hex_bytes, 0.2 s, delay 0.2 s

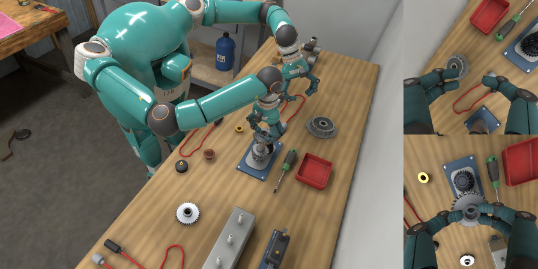R 208 672 612, 11 99 5, 71 -4 -71, 23, tips 0 -21 129, 12 19 131, -12 19 131. L 369 648 777, 38 87 -31, -92 35 -16, 36, tips 0 27 130, 12 -26 130, -12 -27 131. Base. Camera 818, 0 74 67, 100 0 0

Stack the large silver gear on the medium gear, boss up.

7EF7FD89A800800800EF28008008008008008008007F47F7800800800800800800B5A800800800800800800800800800800800800
